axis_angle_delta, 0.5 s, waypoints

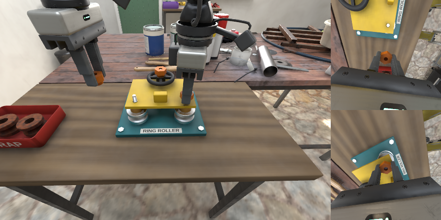R 393 -54 901, 0 0 -100, -98 20 0, 29. L 388 151 954, 0 0 -100, -99 11 0, 29. Base. Head 0 43. Camera 123 0 1100, 73 0 -68, 0 -100 0

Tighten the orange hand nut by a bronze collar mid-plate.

right position: 0.0 0.0 0.0; rotation: 0.00 0.00 -1.00 60.7; gripper: 0.0
left position: 0.0 0.0 0.0; gripper: 0.0
base: 0.0 0.0 0.0
